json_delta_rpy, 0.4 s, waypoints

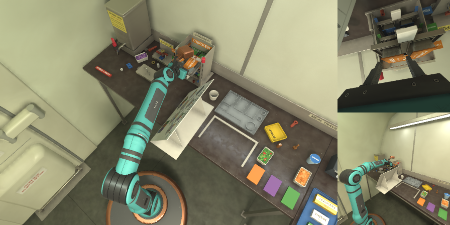R 805 69 1104, 86 -18 -47, 20 98 0, 66. Base. Camera 76 -260 2041, 39 27 -88, 46 -88 -6

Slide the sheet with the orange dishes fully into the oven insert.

{"arm": {"position": {"x": -35.7, "y": 32.3, "z": -6.2}, "rotation": {"roll": 1.0, "pitch": 4.2, "yaw": 0.0}}, "base": {"forward": -0.1, "left": 0.0, "turn_left": 0.0}}
